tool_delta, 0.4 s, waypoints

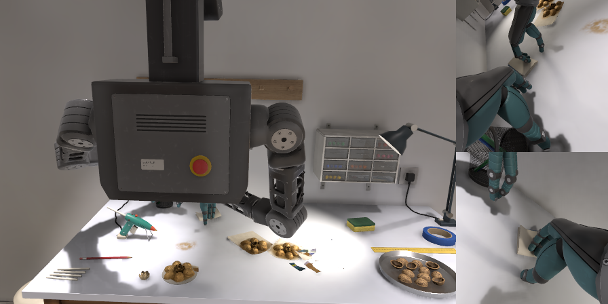R -83 629 1271, -1 100 2, 3 -2 100, 38, tips 15 20 125, 21 75 125, 4 72 125, -13 74 121. L -262 584 1336, -14 99 1, -99 -14 4, 96, tips 15 11 123, 21 -104 125, 4 -104 126, -13 -105 121. Base. Camera 1395, 0 25 97, 100 -2 0

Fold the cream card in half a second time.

R498494500503499500498t500500500i500495500m500502501r500500500 L502499501501500501499t500499500i500499499m500500500r500500500 B500500500
